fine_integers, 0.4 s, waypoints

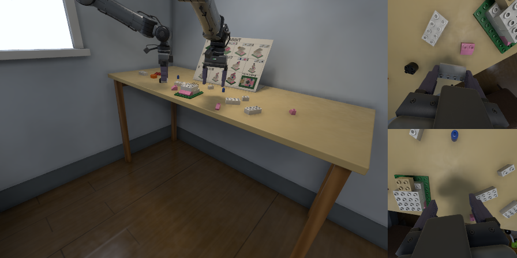R 238 -150 816, -1 0 -100, 40 -92 0, 78. L 178 132 799, 0 0 -100, -72 -69 0, 62. Base. Camera -490 -669 1026, 67 58 -46, 67 -74 5
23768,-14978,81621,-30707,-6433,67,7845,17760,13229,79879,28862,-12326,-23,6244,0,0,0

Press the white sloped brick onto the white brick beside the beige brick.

24985,-24667,79421,-29727,-10084,14,7744,20023,1789,81879,31215,-3099,-10,5260,-58,15,0
